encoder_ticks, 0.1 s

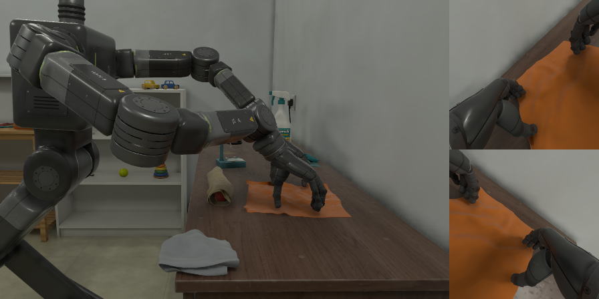R joints 64 38 -73 92 37 -66 60, 579 -166 823, 1 5 -100, 100 -3 1, 72, tips 15 3 124, 21 90 126, 4 90 125, -13 91 121, -27 92 108. L joints 96 14 -123 77 60 -39 77, 603 26 824, 0 -5 -100, -98 20 -1, 72, tips 15 -3 124, 21 -90 126, 4 -90 126, -13 -91 121, -28 -92 108. Torso joints 279. Base. Camera 374 -993 1108, 4 98 -18, 100 -3 1
2772,2478,1221,3091,2467,1301,2736,72,15,3,124,21,90,126,4,90,125,-13,91,121,-27,92,108,3145,2208,651,2921,2728,1608,2922,72,15,-3,124,21,-90,126,4,-90,126,-13,-91,121,-28,-92,108,279,0,0,2048

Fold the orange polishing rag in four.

2766,2477,1220,3090,2460,1306,2738,72,15,3,124,21,90,126,4,90,125,-13,91,121,-27,93,108,3137,2208,651,2916,2717,1611,2928,72,15,-3,124,21,-91,126,4,-90,126,-13,-91,121,-28,-92,108,279,0,0,2048
